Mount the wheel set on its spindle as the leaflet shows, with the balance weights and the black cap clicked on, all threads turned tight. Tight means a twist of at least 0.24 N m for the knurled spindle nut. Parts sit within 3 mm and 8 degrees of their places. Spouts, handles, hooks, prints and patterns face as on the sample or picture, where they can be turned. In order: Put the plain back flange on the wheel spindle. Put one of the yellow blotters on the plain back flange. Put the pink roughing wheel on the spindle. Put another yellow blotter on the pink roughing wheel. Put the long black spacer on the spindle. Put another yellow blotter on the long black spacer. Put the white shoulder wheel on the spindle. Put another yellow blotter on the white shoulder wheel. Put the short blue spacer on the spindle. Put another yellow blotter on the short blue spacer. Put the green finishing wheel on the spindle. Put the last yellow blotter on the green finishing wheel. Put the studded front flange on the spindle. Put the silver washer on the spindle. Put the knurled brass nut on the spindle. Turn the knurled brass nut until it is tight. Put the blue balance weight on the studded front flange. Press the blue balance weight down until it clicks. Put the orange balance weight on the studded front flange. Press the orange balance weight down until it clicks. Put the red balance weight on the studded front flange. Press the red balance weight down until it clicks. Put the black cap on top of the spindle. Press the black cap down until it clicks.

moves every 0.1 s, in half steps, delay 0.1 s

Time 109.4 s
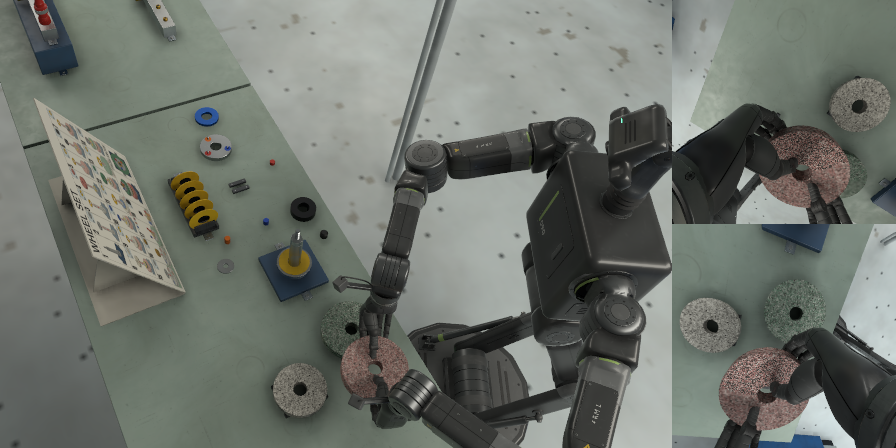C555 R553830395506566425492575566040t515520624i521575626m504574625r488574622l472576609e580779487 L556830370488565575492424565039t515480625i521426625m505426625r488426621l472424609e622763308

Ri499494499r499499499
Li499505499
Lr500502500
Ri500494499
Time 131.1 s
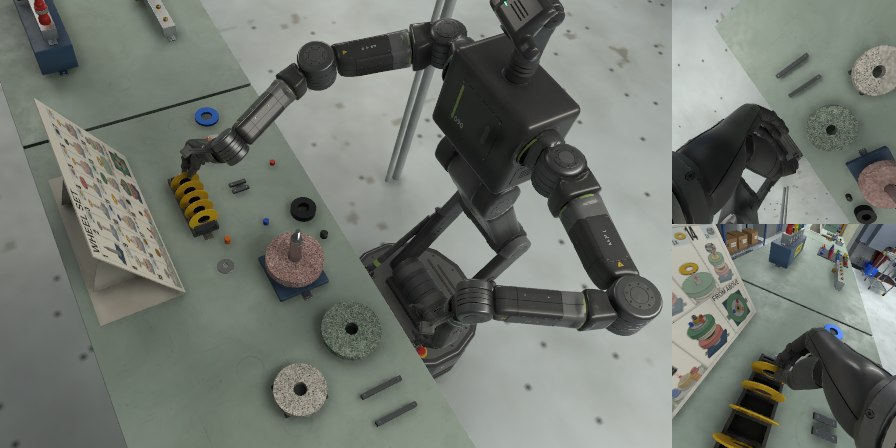C555 R436842521470594484453500588000t515539625i524554626m507553626r490540566l479539560e516775560 L577814405457565562468424557043t515482625i521424625m504424625r488423622l472421609e669760393

hold
Rt501511496i499496498m499494497r500500497l501500497
R502494502r500500497l501500497
R502478502r500500497
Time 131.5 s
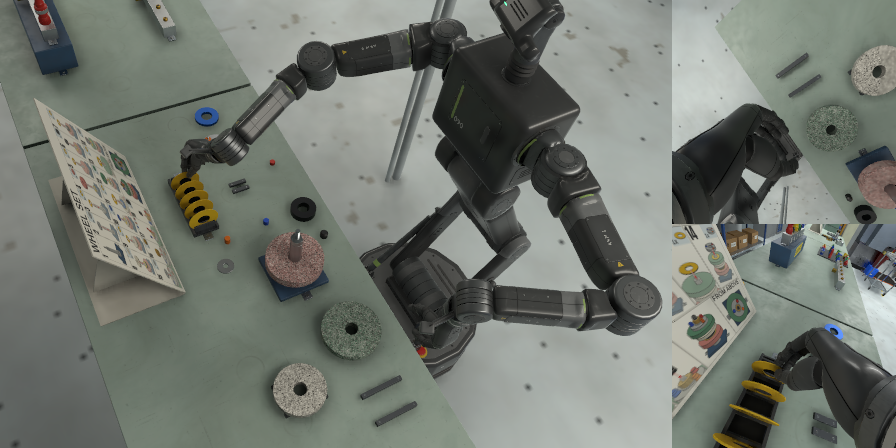C555 R436842521470594484453500588000t515541625i524554625m506553626r490540562l479539556e516775560 L577814405457565562468424557043t515482625i521424625m504424625r488423622l472421609e669760393

R502458504
R511440509i499496499r500500497l500500498
R521430514
R532424521e491456555
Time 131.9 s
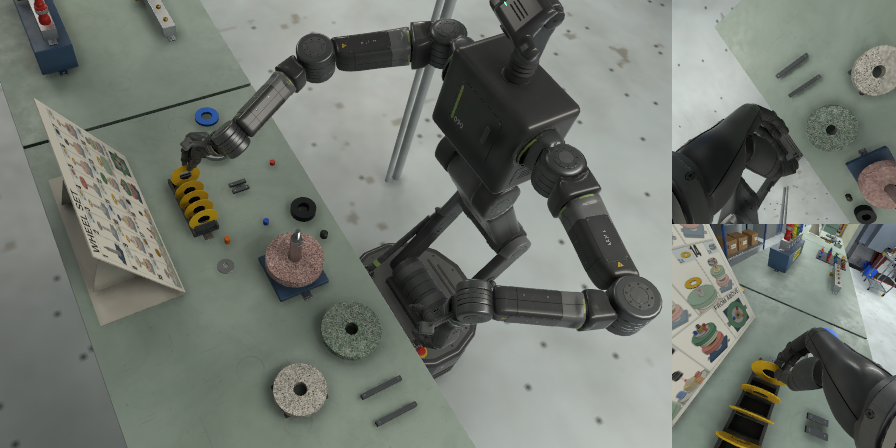C555 R438832522470594484453500588000t515541625i524554625m506553626r490540559l479539554e515770566 L577814405457565562468424557043t515482625i521424625m504424625r488423622l472421609e669760393

R538424521i499495498r500501498l500501498e495454558
R547430514492498495500e497458558
R550444500487496489500
R550460482478494480500r499501499l500501499
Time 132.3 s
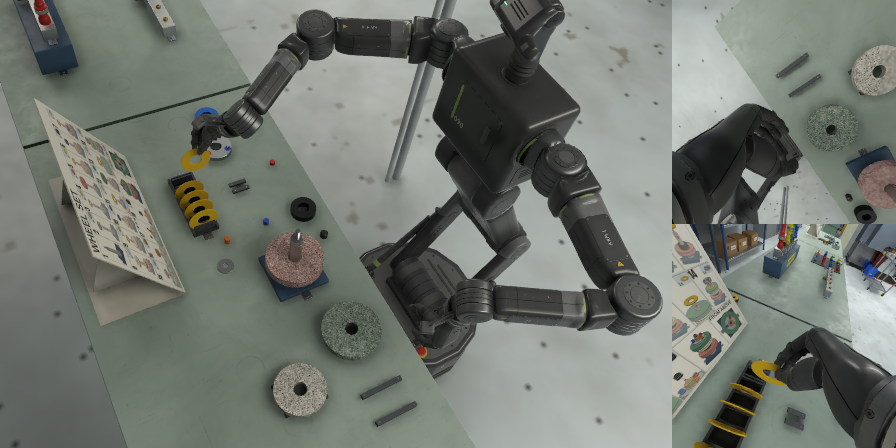C555 R446819524472594480452505588000t515541625i524554625m506553626r491541557l479540552e514762577 L577814406457565562468424557043t515482625i521424625m504424625r488423622l472421609e669759393

R549478470472494476500
R549488464470494473500
R549492464470492473500r500502499l500501500
R547492464470492473500
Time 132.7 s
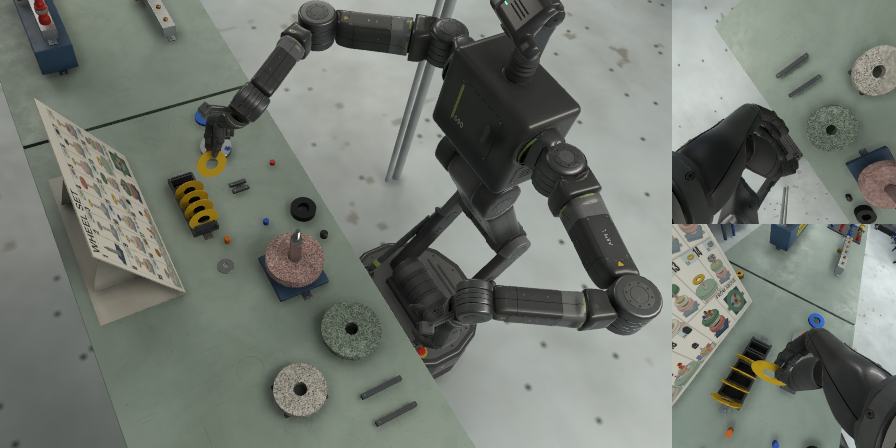C555 R457816516489592461451529582000t515541625i524554625m506553626r490542556l478541551e515762582 L577814405457565562468424557043t515482625i521424625m504424625r488423622l472421609e669759393

R547490464468492473500
R547490462468492473500
R549492462468492473500e503508514
R549492462468492473500e503508514
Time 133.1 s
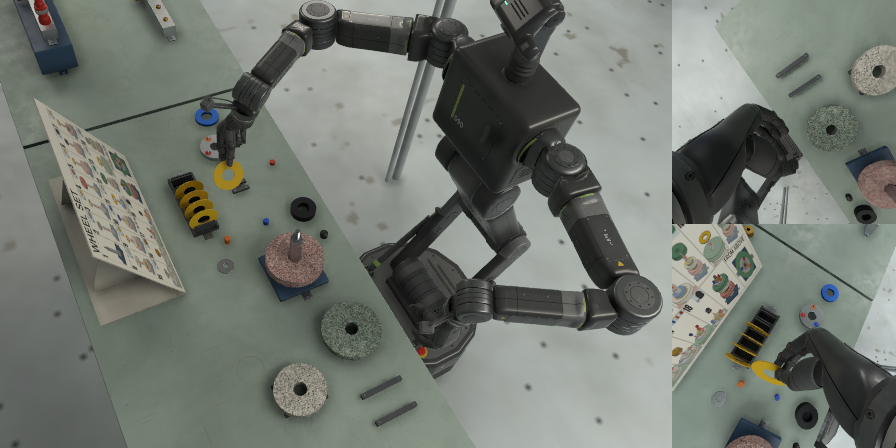C555 R467814507508582443455554571000t515541625i524554625m506553626r490543556l478542551e515764585 L577814406457565562468424557043t515482625i521424625m504424625r488423622l472421609e669759393

R547490464470492473500
R547492464470492473500
R549494462468492473500
R549494462468492475500
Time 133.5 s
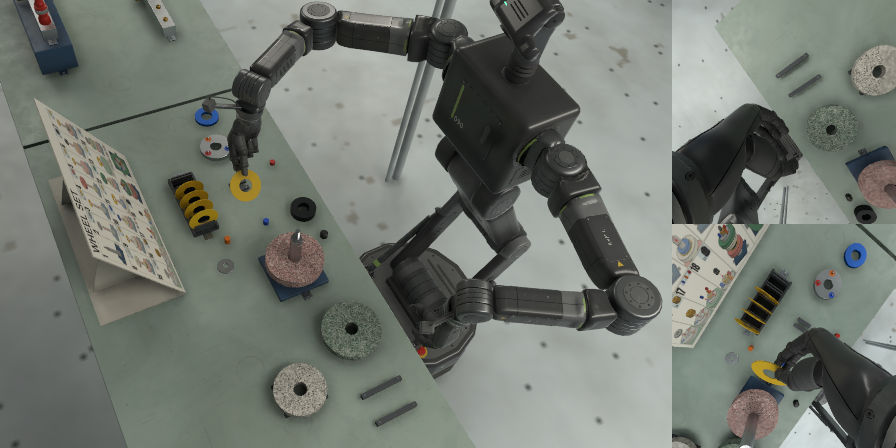C555 R477812499524565428463575555000t515541625i524554625m506553626r490543556l478542551e516767587 L577814405457565562468424557043t515482625i521424625m504424625r488423622l472421609e669760393

R549494462468492475500
R549494462470492475500
R549494462470492473500
R549494460470492473500
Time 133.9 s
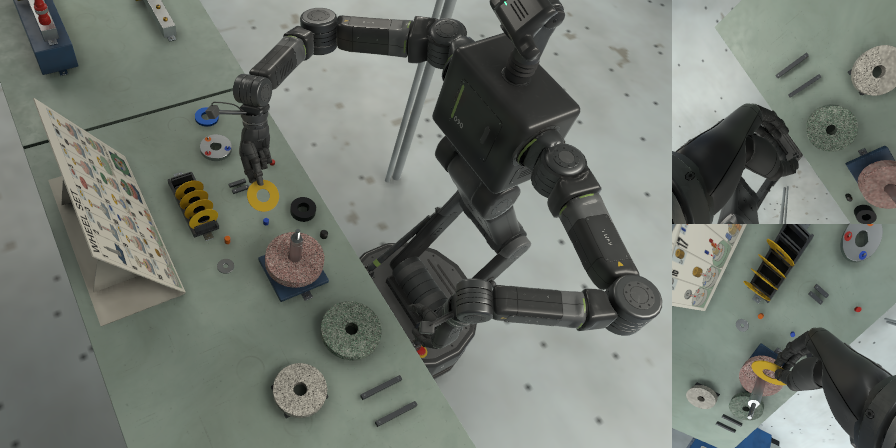C555 R487811491538544418475590537000t515541625i524554625m506553626r490543556l478542551e517773588 L577814406457565562468424557043t515482625i521424625m504424625r488423622l472421609e669760393

R549494460468494473500
R552498452470494475500e507532493
R555500446474494478500t500510497m500494497
R551502440481494484500
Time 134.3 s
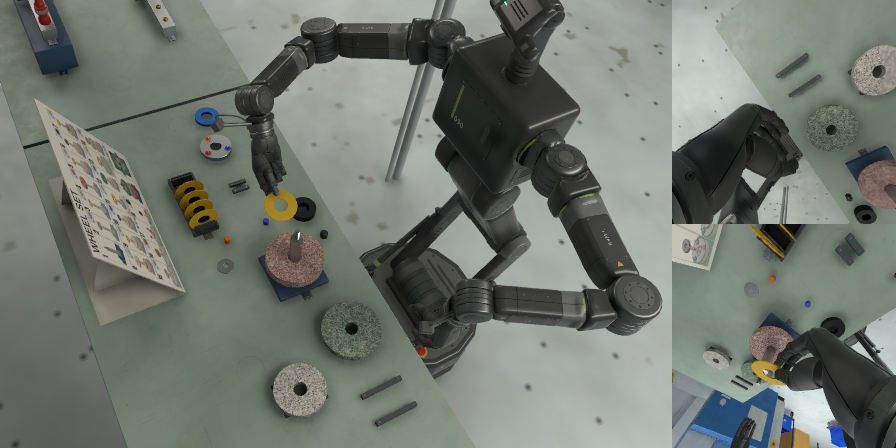C555 R497809481547520414490598517000t515541625i524554625m506553626r490543556l478542551e518779586 L577814406457565562468424557043t515482625i521424625m504424625r488423622l472421609e669759393

R545504438 L502498502
R534506447496500498500
R525506460
R514502481
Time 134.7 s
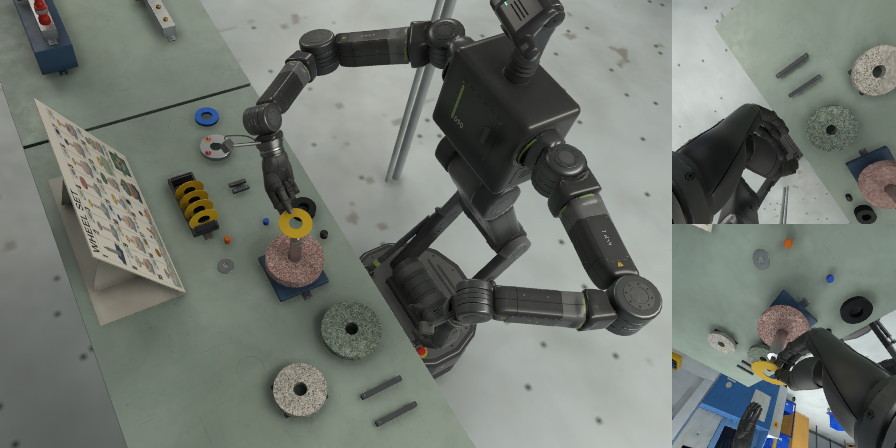C555 R504810470548514414494599513000t515541625i524554625m506553626r490543556l478542551e518782579 L577814405457565562468424557043t515482625i521424625m504424625r488423622l472421609e669759393

hold
hold
hold
R502498502
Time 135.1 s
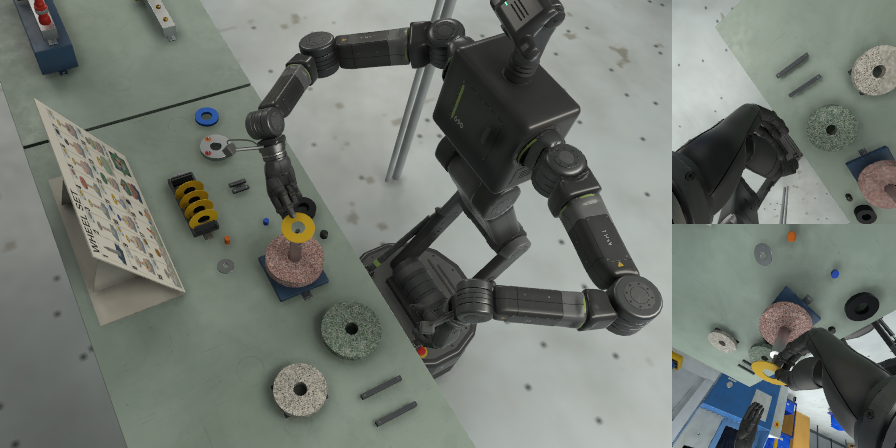C555 R505811469548514414493599513000t515541625i524554625m506553626r490543556l478542551e518782579 L577814406457565562468424557043t515482625i521424625m504424625r488423622l472421609e669759393

R502498500500498502500
R502500500500498506500
R500502502501498510500
R502506502501498510500
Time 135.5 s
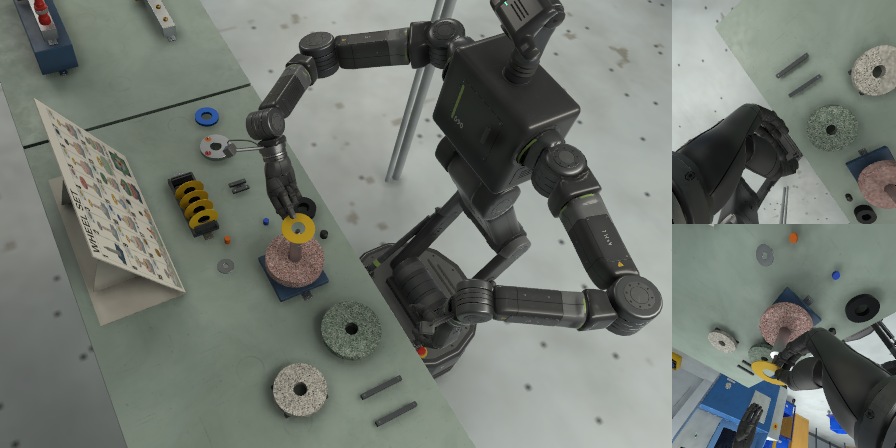C555 R505811469549516414490599513000t515541625i524554625m506553626r490543556l478542551e518782579 L577814405457565562468424557043t515482625i521424625m504424625r488423622l472421609e669759393

R502518502499498508500
R502538502500498504500
R500548504
R500544504
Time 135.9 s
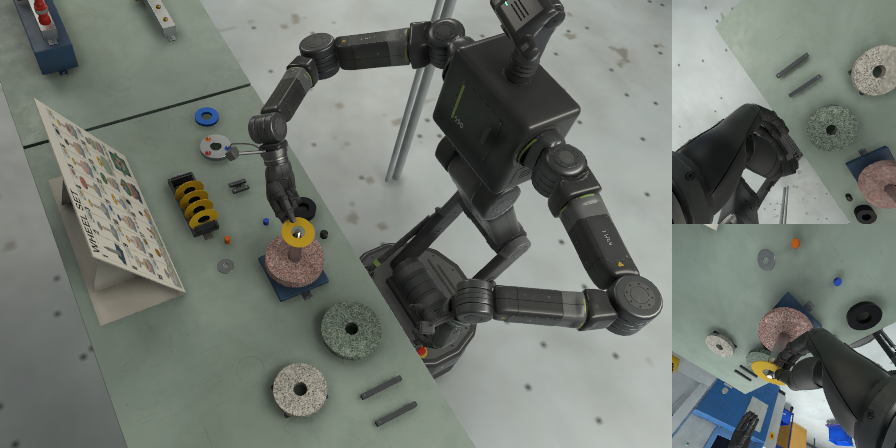C555 R505818469549518415486598513000t515541625i524554625m506553626r490543556l478542551e519785578 L577814405457565562468424557043t515482625i521424625m504424625r488423622l472421609e669759393

R500532502
R502526502
R502524502504500502500
R502528502511500507500e497492492
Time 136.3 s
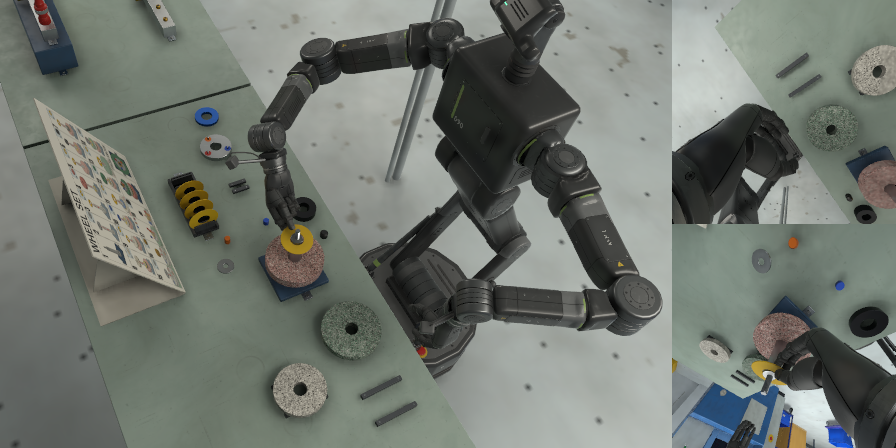C555 R505824469549519415486598514000t515541625i524554625m506553626r490543556l478542551e520787578 L577814405457565562468424557043t515482625i521424625m504424625r488423622l472421609e669759393

R502530502517500509500
R502532500521500512500
R502530498523500512500
R502524498523500514500
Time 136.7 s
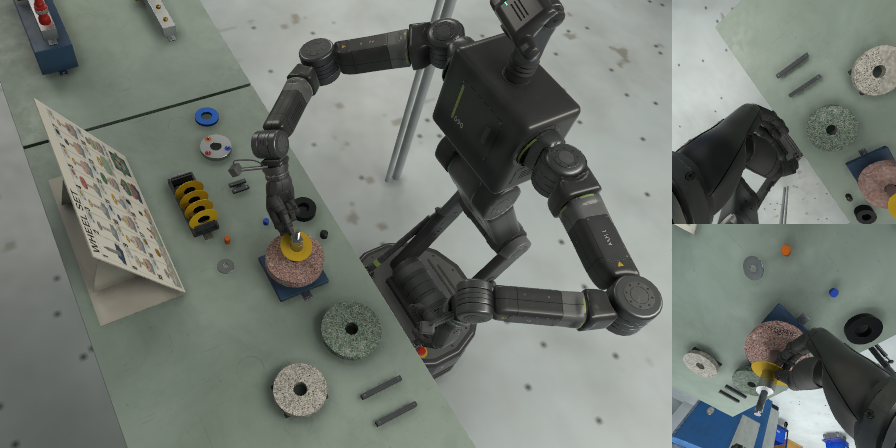C555 R505831468547534419479594527000t515541625i524554625m506553626r490543556l478542551e518785574 L577814405457565562468424557043t515482625i521424625m504424625r488423622l472421609e669759393

R502514500521500512500
R504510500521500512500
R502506500521500512500
R502506500519500512500
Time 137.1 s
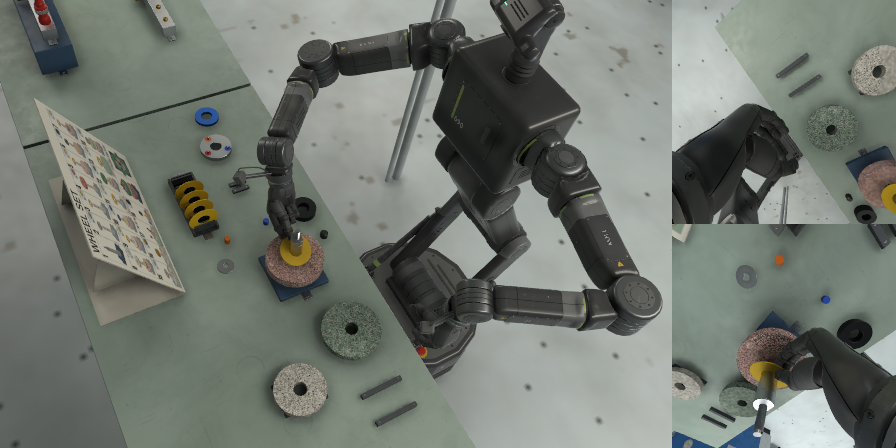C555 R505834468544549425471587540000t515541625i524554625m506553626r490543556l478542551e517782569 L577814406457565562468424557043t515482625i521424625m504424625r488423622l472421609e669759393

R502506500519500512500
R504508500521500512500
R502506500521500512500
R502506500519500510500
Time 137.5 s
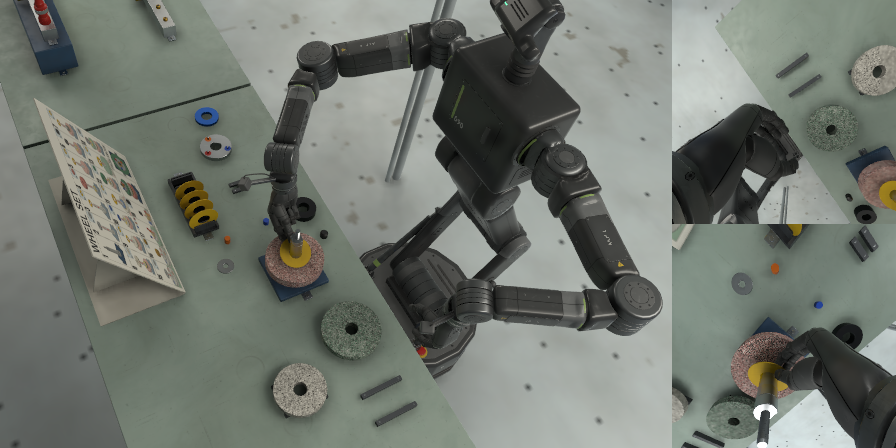C555 R505837468540562432465578551000t515541625i524554625m506553626r490543556l478542551e517779563 L577814405457565562468424557043t515482625i521424625m504424625r488423622l472421609e669759393

R502506500519500510500
R502506500519500510500
R502506502517500509500
R502504502513500509500
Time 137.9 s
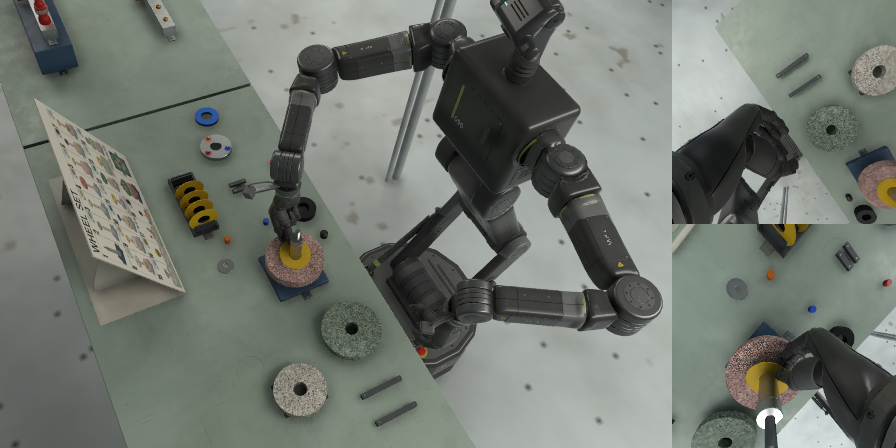C555 R505838468535572441460569560000t515541625i524555625m507554626r490543556l478542551e517777557 L577814405457565562468424557043t515482625i521424625m504424625r488423622l472421609e669759393

R502502502509500507500
Rt501510497m499492496
hold
hold
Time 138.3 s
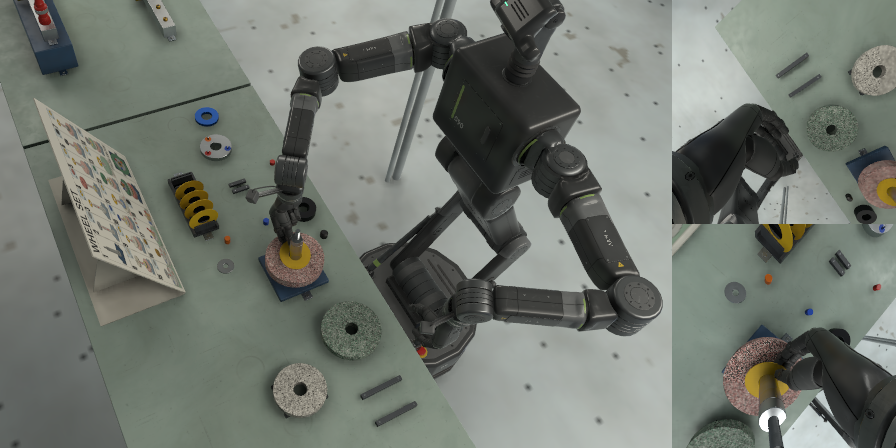C555 R505839468533576444458565563000t515541625i524555626m506554627r490543556l478542551e517776556 L577814406457565562468424557043t515482625i521424625m504424625r488423622l472421609e669759393

R500500506t501505498i499497499m500496498
R497498508t500500499i500499500m501500500e498492500
R497496510t500499500i500501500m500501500
R495494514t500499500i500502500m500502500
R493496517t500499500i500503500m499502500
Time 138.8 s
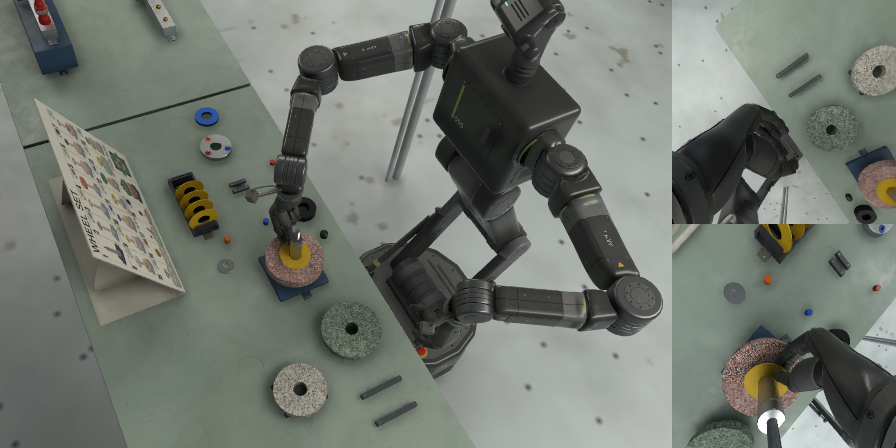C555 R505839469533576444458565563003t515538625i524556626m507556627r490543556l478542551e517775557 L577814405457565562468424557043t515482625i521424625m504424625r488423622l472421609e669759393

R490494521t500498500i500503500m500503500
R488486527t500494500i500505500m500505499r500499504l501498502
R485478533t500495500i500502500l500499503
R481466539m500502499r500497504l501498505
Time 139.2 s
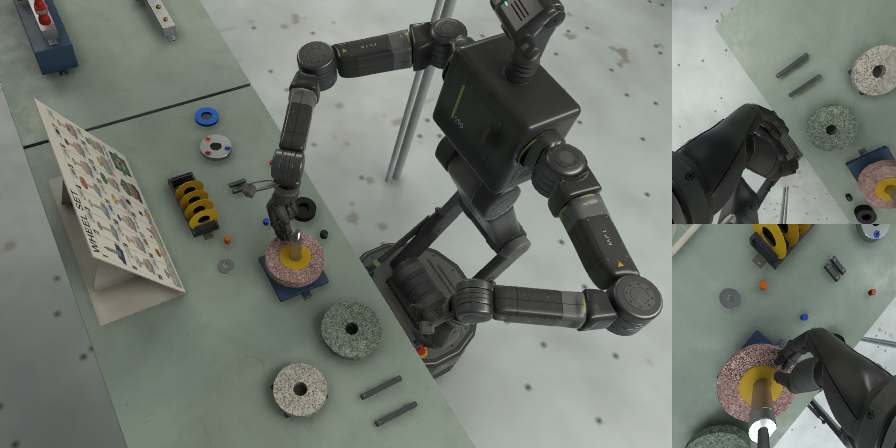C555 R503837473533576444458565563011t515535625i524561626m507560626r490542558l478541552e516774561 L577814406457565562468424557043t515482625i521424625m504424625r488423622l472421609e669759393

R480460543r500499505l500499504
R481460537r500499505
R486468527r500500504l500500502
R493482515
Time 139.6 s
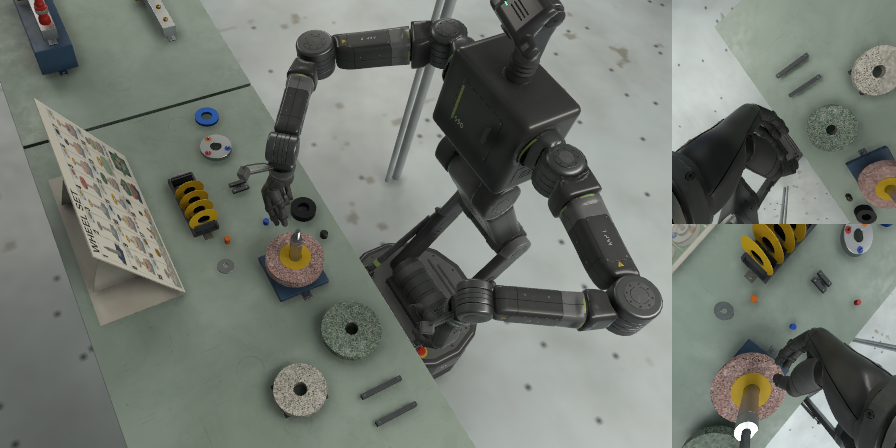C555 R499830480533576444458565563013t515533625i524561626m507561626r490540564l478540557e515771567 L577814406457565562468424557043t515482625i521424625m504424625r488423622l472421609e669759393

Rr500500502l500500502
Rr500500501
R502498502l501500501
hold
Rt500499500i500502500m500499499
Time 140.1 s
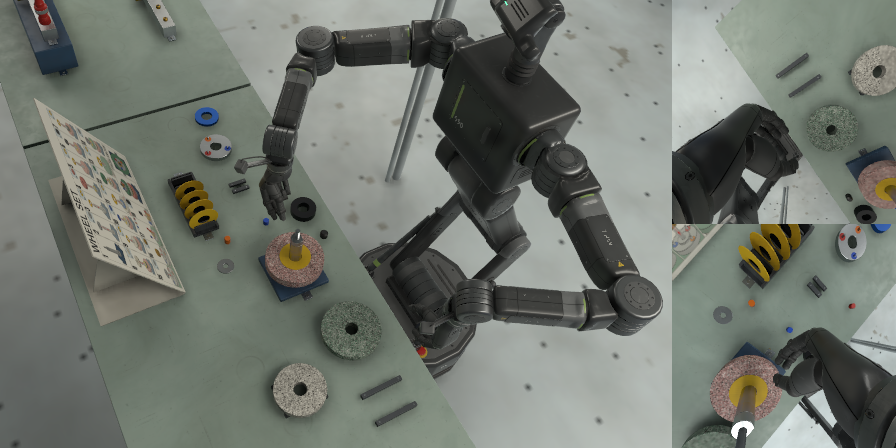C555 R498829481533576444458565563013t515533625i524561626m507561626r490540566l479540559e515770568 L577814405457565562468424557043t515482625i521424625m504424625r488423622l472421609e669759393

Rt500490502i499513503m499493494
Rt500474502i497528502m498482475
Rt500462499i494537498m499485461
Rt500466496i495531495m500494462
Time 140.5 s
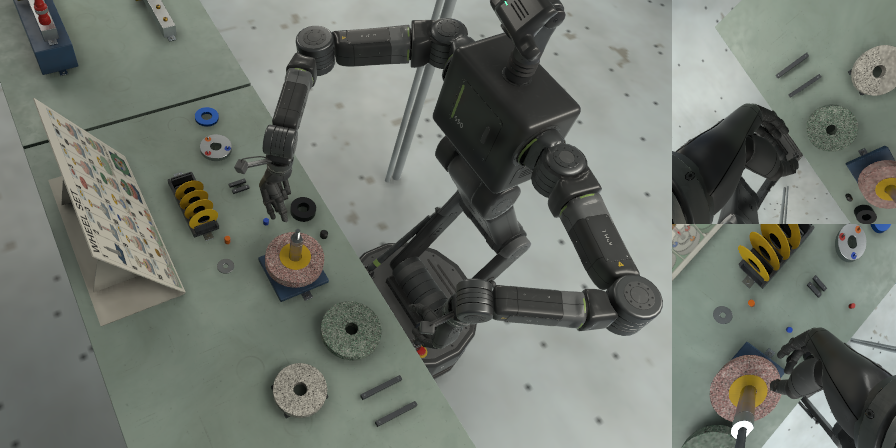C555 R498829481533576444458565563042t515509627i521588628m505543599r490540566l479540559e515770568 L577814405457565562468424557043t515482625i521424625m504424625r488423622l472421609e669759393

Ri494517496m501499478
Rm501499491
Rm501500495
hold
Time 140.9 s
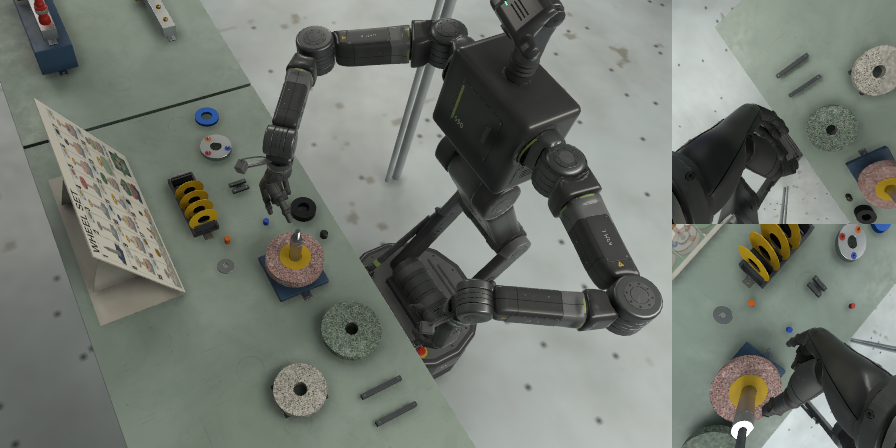C555 R498829481533576444458565563071t515488623i515605624m506543576r490540566l479540559e515770568 L577814405457565562468424557043t515482625i521424625m504424625r488423622l472421609e669759393

hold
R503500506500494504500t501507502i500498501
R507502513499488508500i500496501
R510506519497478514500t500506501i500496501
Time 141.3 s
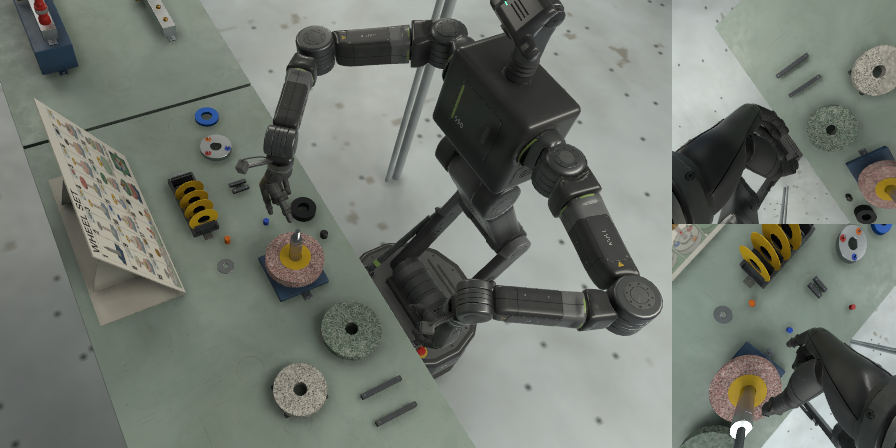C555 R499829482534576445454564561065t515493624i515602625m506544574r490540566l479540559e515770569 L577814405457565562468424557043t515482625i521424625m504424625r488423622l472421609e669759393

R512508523495474518500t500501500i500497500
R514508527494468520500t500505501i500498501m500500499r500500499e501496540
R516508527494468522500t499500500i500503499m499500500r499500500e501494538
R516508527494466522500t500503500i500502499m500499500r499500500
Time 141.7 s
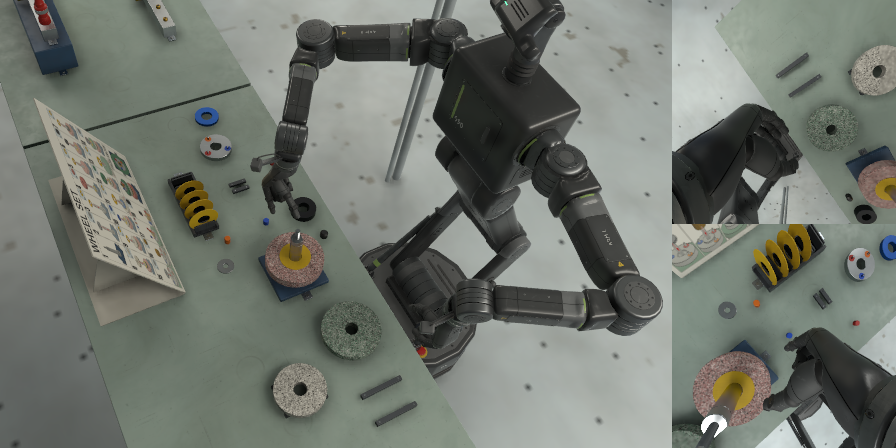C555 R501831487534579449435559548058t515497625i515597626m506544574r490540566l479540559e515770576 L577814406457565562468424557043t515482625i521424625m504424625r488423622l472421609e669759393

R516510527494466522500t500509501i500494501m500500498r500500498l500500499
R516510527494466522500t500498500i499500500m501500500r501500500l500499501
R516510525494468522500m500500501
R516508525494468522500t500494499i500504499r500500501l500500501
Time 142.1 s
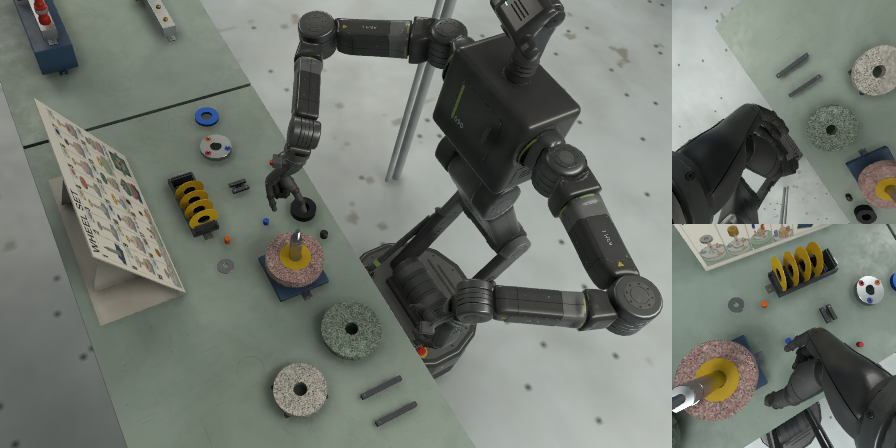C555 R504834491533582454418549529058t515497625i515597626m507543574r490540566l479539560e516771585 L577814405457565562468424557043t515482625i521424625m504424625r488423622l472421609e669759393

R516508527494466522500
R516508529494466522500
R518510528494468522500
R518510528494468522500
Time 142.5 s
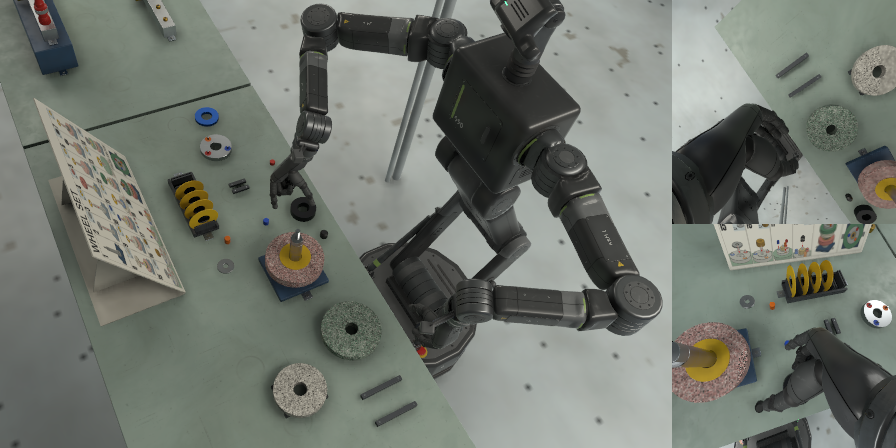C555 R507836497531586458407537508061t515495625i515598626m506543575r490540566l478539560e518771593 L577814406457565562468424557043t515482625i521424625m504424625r488423622l472421609e668759393

R518510526494466522500e513496541
R516508527494466522500
R516508527494466522500
R516510527494468522500
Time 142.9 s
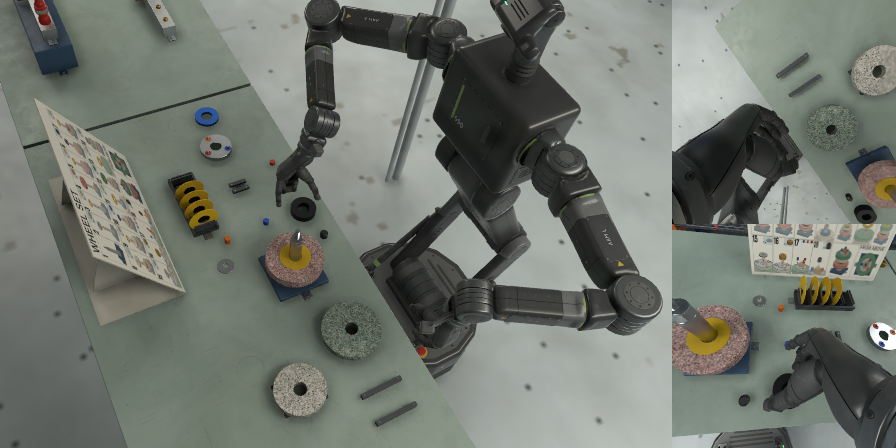C555 R510838502527588462404523484061t515495624i515598626m506543575r490540566l478539560e521771601 L577814406457565562468424557043t515482625i521424625m504424625r488423622l472421609e668759393

R516510527494468522500
R516510527494466522500
R516512527494466520500
R514522523495470518500
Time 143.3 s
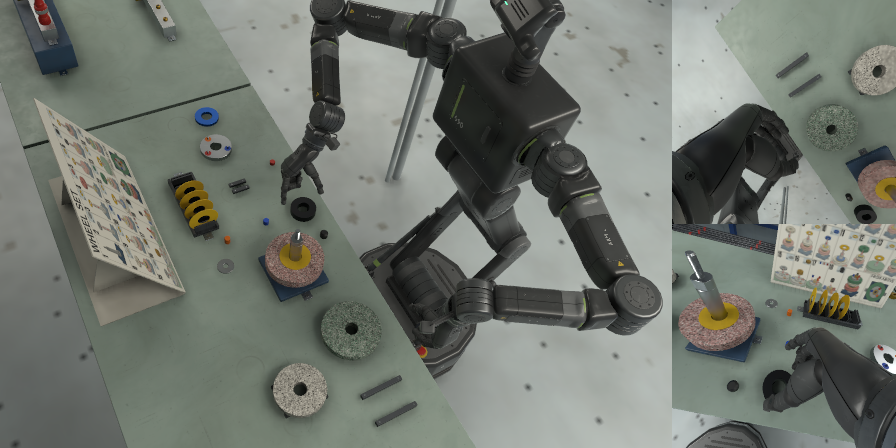C555 R513841507522591464408508462061t515495624i515598626m506543575r490540566l478539560e525772609 L577814406457565562468424557043t515482625i521424625m504424625r488423622l472421609e668759393

R512534519497476516500
R509542513497486510500
R503538506
R500524502
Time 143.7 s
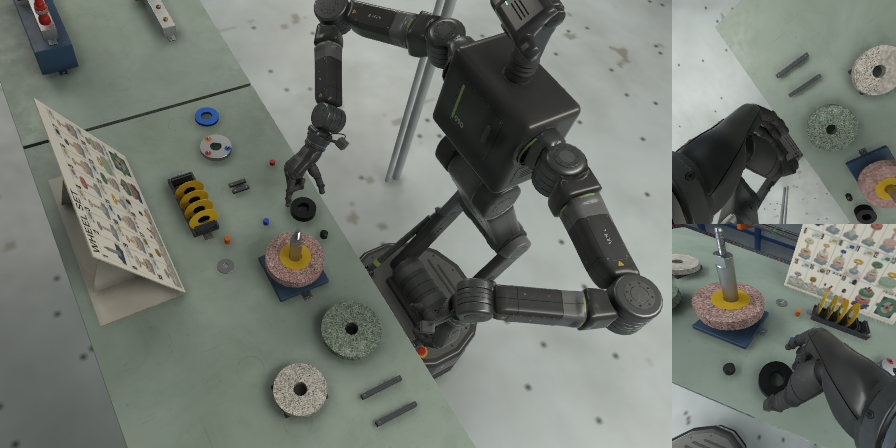C555 R515848510520591465412500452061t515495624i515598626m506543575r490540566l478539560e527775612 L577814406457565562468424557043t515482625i521424625m504424625r488423622l472421609e669759393

R500508500500500500500
hold
hold
hold
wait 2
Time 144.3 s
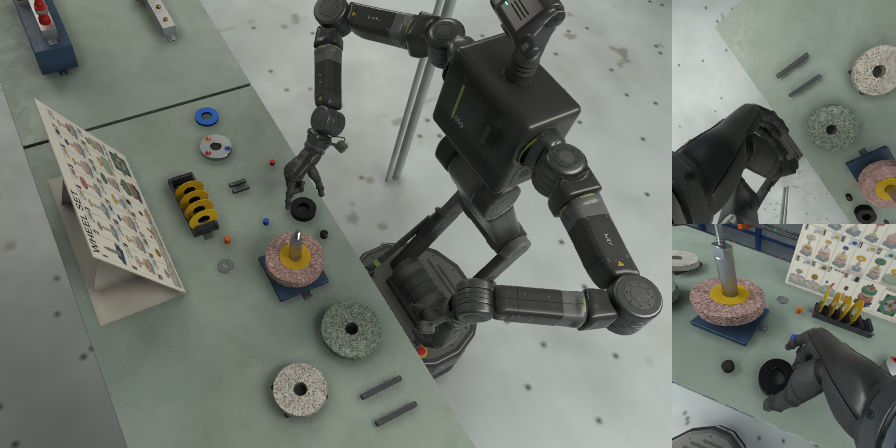C555 R515849509520591465412500452061t515495624i515598626m506543575r490540566l478539560e527776612 L577814406457565562468424557043t515482625i521424625m504424625r488423622l472421609e668759393

R500498500
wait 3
R500514502
R500530502e499512492
R500536502e499514492
R500532502e501516492
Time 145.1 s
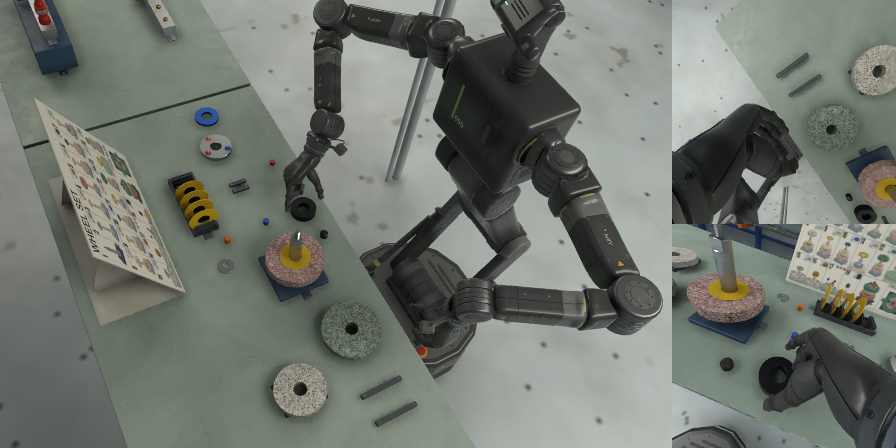C555 R514854509520591465412500452061t515495624i515598626m506543575r490540566l478539560e527778611 L577814406457565562468424557043t515482625i521424625m504424625r488423622l472421609e669759393

R500530502e502518494
R502524500e502516496
R500514502e500510494
R500504502e500502500
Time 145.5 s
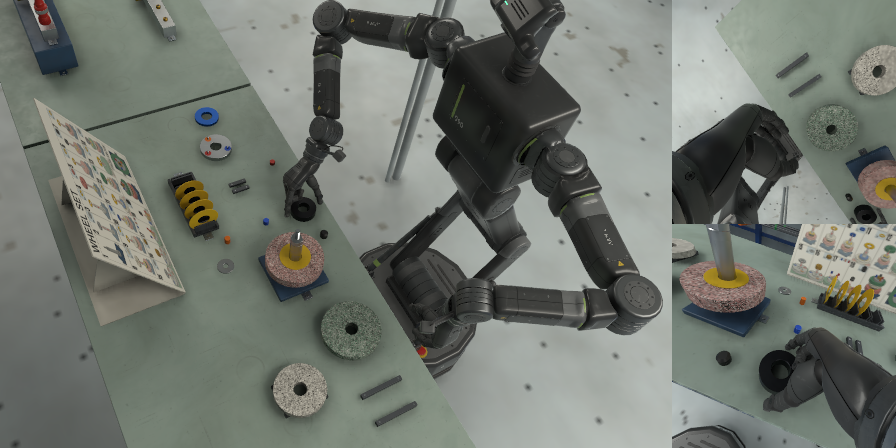C555 R514859509520591465412500452061t515495624i515598626m506543575r490540566l478539560e528781610 L577814406457565562468424557043t515482625i521424625m504424625r488423622l472421609e668759393

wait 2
Rt500505500i500496500
hold
Rt500504500i500497500
Rt500504500i500497500
Rt500504500i500497500
Rt500504500i500497500
Rt500504500i500497500
Rt500504500i500497500
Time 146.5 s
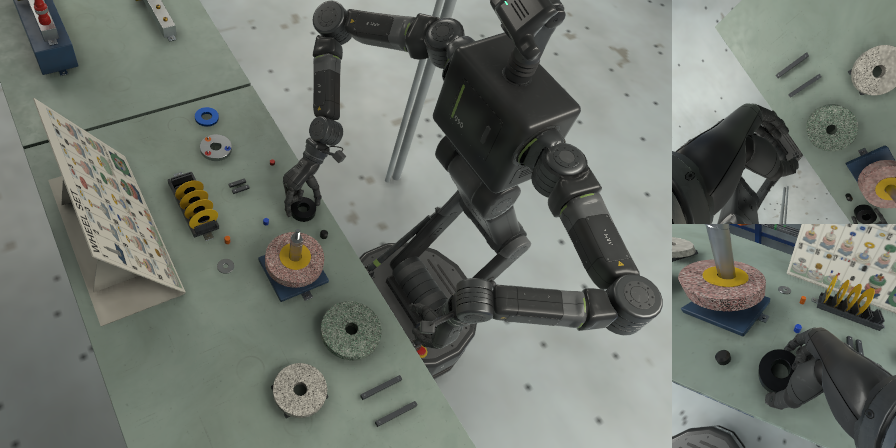C555 R514859509520591465412500452047t515505625i515590626m506543575r490540566l478539560e528781610 L577814406457565562468424557043t515482625i521424625m504424625r488423622l472421609e668759393

Rt500504500i500497500
Rt499500500i500497500
Ri500501500
Rt500507500i500495500m500500499r500500499l501500499
Rt501514500i501487500m500500497r500500497l501500497
Rt501518499i501483500
Rm500500497r500500497l501500497
Rt501518498i501483499m500500497r500500497l501500497
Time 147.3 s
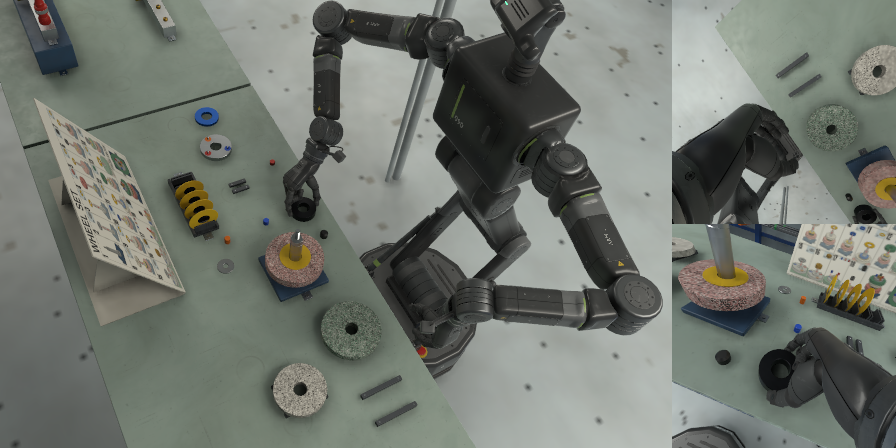C555 R514859509520591465412500452043t515508625i515587626m506543572r490540563l479539557e528781610 L577814406457565562468424557043t515482625i521424625m504424625r488423622l472421609e668759393

Rm500500497
Rm500500497r500500497l500500498
Rm500500497l500500498
R500494500t501518499m500500497r500501497l500500498
